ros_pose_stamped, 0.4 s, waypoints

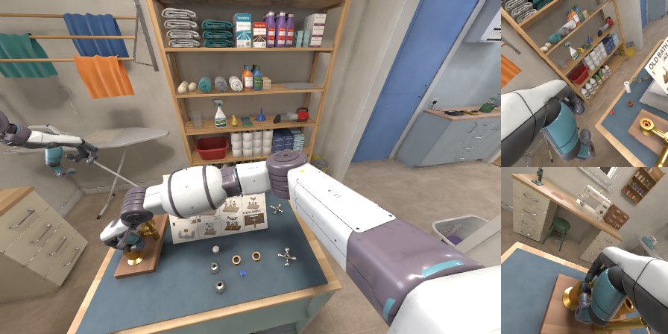R 517 361 107, 1 0 -100, 26 97 0, 13, tips 24 34 134, 26 81 135, 9 54 93. L 722 502 340, -1 0 -100, -92 40 0, 24, tips 24 -28 133, 25 -89 135, 9 -54 92. Base. Camera 123 -16 708, 79 -15 -59, -18 -98 0
right_pose: {position: {x: 0.5174, y: 0.3605, z: 0.1073}, orientation: {x: 0.129, y: 0.992, z: 0.001, w: 0.005}}
right_gripper: {position: 0.0135}
right_thumb: {thumb_x: 0.0244, thumb_y: 0.0336, thumb_z: 0.1338}
right_index: {index_x: 0.0259, index_y: 0.0808, index_z: 0.1354}
right_middle: {middle_x: 0.0089, middle_y: 0.0541, middle_z: 0.0926}
left_pose: {position: {x: 0.7217, y: 0.5018, z: 0.3400}, orientation: {x: 0.548, y: -0.836, z: -0.001, w: 0.002}}
left_gripper: {position: 0.0237}
left_thumb: {thumb_x: 0.0240, thumb_y: -0.0276, thumb_z: 0.1332}
left_index: {index_x: 0.0248, index_y: -0.0891, index_z: 0.1349}
left_middle: {middle_x: 0.0087, middle_y: -0.0542, middle_z: 0.0924}
base: {forward: 0.0000, left: 0.0000, turn_left: 0.000}

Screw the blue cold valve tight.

right_pose: {position: {x: 0.5171, y: 0.3605, z: 0.1076}, orientation: {x: 0.199, y: 0.980, z: 0.003, w: 0.000}}
right_gripper: {position: 0.0000}
right_thumb: {thumb_x: 0.0250, thumb_y: 0.0426, thumb_z: 0.1296}
right_index: {index_x: 0.0276, index_y: 0.0707, index_z: 0.1305}
right_middle: {middle_x: 0.0089, middle_y: 0.0536, middle_z: 0.0892}
left_pose: {position: {x: 0.7217, y: 0.5021, z: 0.3406}, orientation: {x: 0.549, y: -0.836, z: -0.001, w: 0.002}}
left_gripper: {position: 0.0238}
left_thumb: {thumb_x: 0.0239, thumb_y: -0.0275, thumb_z: 0.1332}
left_index: {index_x: 0.0247, index_y: -0.0892, index_z: 0.1350}
left_middle: {middle_x: 0.0087, middle_y: -0.0544, middle_z: 0.0920}
base: {forward: 0.0002, left: 0.0001, turn_left: 0.000}
